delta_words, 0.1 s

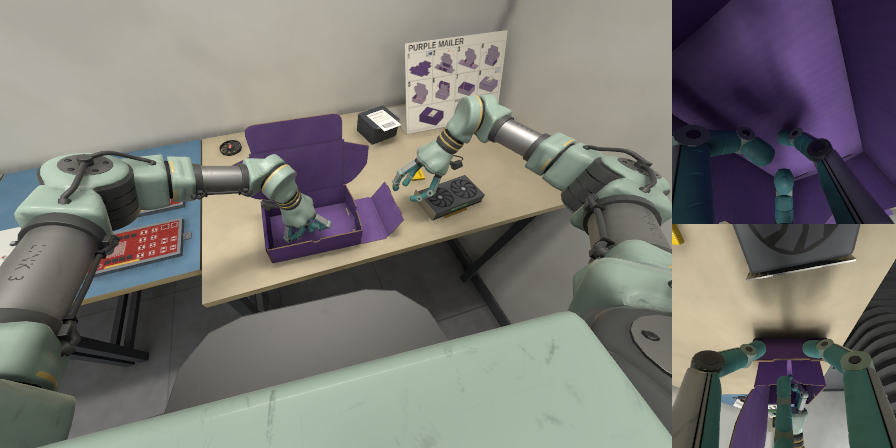R 199 532 490, -46 88 -11, -23 -23 -94, 49, tips 0 -32 147, 28 17 147, -28 16 147. L -72 611 401, 25 97 7, -23 -2 97, 10, tips 0 0 146, 16 -10 109, -17 -9 108. Base. Head -13 55. Camera 628, 0 82 57, 100 0 0

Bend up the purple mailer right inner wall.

R left 13 down 11 near 2 close 1t500500499i499500500m501499500 L left 1 down 8 near 2 tipaway 0 open 7t500510506i500500501m500499500 B500500500 E501500
